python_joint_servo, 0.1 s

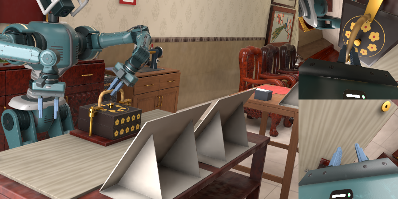R joints 105 72 -108 104 -86 86 -99, 429 -378 1005, 1 0 -100, -76 -65 -1, 41. L joints 105 14 -112 76 143 -82 145, 418 -6 1046, -49 -25 -83, 86 0 -51, 13. Torso joints 434. Base. Camera 1483 -1350 1406, -53 82 -22, 83 56 9
right.servo_j([1.837, 1.253, -1.878, 1.818, -1.505, 1.493, -1.734])
right.gripper.move(0.041)
left.servo_j([1.837, 0.238, -1.950, 1.331, 2.494, -1.427, 2.531])
left.gripper.move(0.013)
torso.move(0.434)
base.move(0.000, 0.000, 0.000)

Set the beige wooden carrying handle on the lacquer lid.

left.servo_j([1.821, 0.245, -1.952, 1.338, 2.483, -1.411, 2.522])
left.gripper.move(0.000)
